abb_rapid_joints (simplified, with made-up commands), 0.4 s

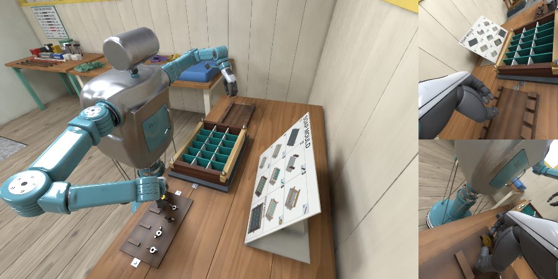R joints 94 81 -98 118 119 -69 -85, 346 -295 9, 1 0 -100, -38 93 0, 18, tips 17 24 106, 17 70 107, 6 43 74. L joints 119 92 -91 127 99 -66 1, 425 335 170, 0 0 -100, -82 57 0, 18, tips 15 -30 124, 21 -63 126, 4 -63 125. Torso joints 214. Base. Camera 726 -631 660, -33 71 -63, 93 37 -7
T_ROB_R: MoveAbsJ [93.9,80.7,-98.4,118.4,118.6,-68.6,-85.1], v10, fine, tool0;
T_ROB_R: g_MoveTo 18.1;
T_ROB_R: Set_thumb [17.1,23.7,106.3];
T_ROB_R: Set_index [17.0,70.3,107.4];
T_ROB_R: Set_middle [6.3,43.4,74.2];
T_ROB_L: MoveAbsJ [119.2,91.9,-90.7,126.8,98.8,-66.5,1.1], v10, fine, tool0;
T_ROB_L: g_MoveTo 18.0;
T_ROB_L: Set_thumb [15.2,-30.2,124.4];
T_ROB_L: Set_index [20.8,-63.2,125.6];
T_ROB_L: Set_middle [4.1,-63.3,124.9];
Set_torso [214.3];
Set_base [0.0,0.0,0.0];

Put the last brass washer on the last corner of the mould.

T_ROB_R: g_MoveTo 10.0;
T_ROB_R: Set_thumb [17.0,28.0,106.3];
T_ROB_R: Set_index [17.2,62.7,107.4];
T_ROB_R: Set_middle [6.4,43.4,74.3];
T_ROB_L: g_MoveTo 18.3;
T_ROB_L: Set_thumb [15.4,-30.4,124.3];
T_ROB_L: Set_index [20.9,-63.7,125.5];
Set_base [0.0,-0.1,0.0];
